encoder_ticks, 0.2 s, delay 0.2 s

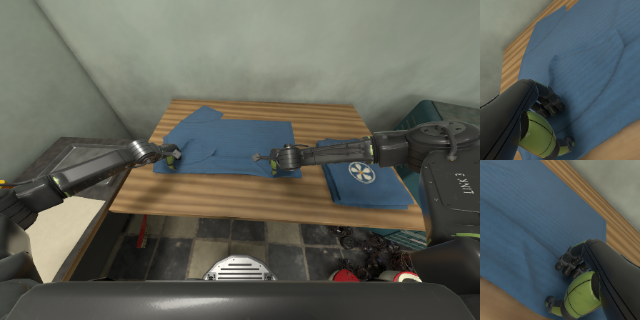R joints 86 35 -120 104 34 -59 100, 512 -144 19, 1 0 -100, 100 -7 1, 42, tips 15 19 124, 21 75 125, 4 75 125, -13 75 121, -28 77 109. L joints 55 57 -76 96 -138 48 -132, 537 289 18, 1 0 -100, -100 7 -1, 41, tips 15 -19 124, 21 -76 125, 4 -75 125, -13 -76 122, -28 -77 109. Torso joints 432. Base. Head 0 52. Camera 99 1 595, 62 0 -79, 0 -100 0
3029,2448,688,3229,2439,1379,3181,42,15,19,124,21,75,125,4,75,125,-13,75,121,-28,77,109,2676,2698,1187,3141,479,2595,550,41,15,-19,124,21,-76,125,4,-75,125,-13,-76,122,-28,-77,109,432,0,0,2048,2049,2636

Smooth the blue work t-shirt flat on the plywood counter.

3016,2464,690,3281,2408,1345,3210,42,15,19,124,21,75,125,4,76,126,-13,75,121,-27,78,110,2654,2734,1188,3199,452,2600,585,41,15,-18,124,21,-75,125,4,-75,126,-13,-76,122,-28,-77,109,432,0,0,2048,2048,2636
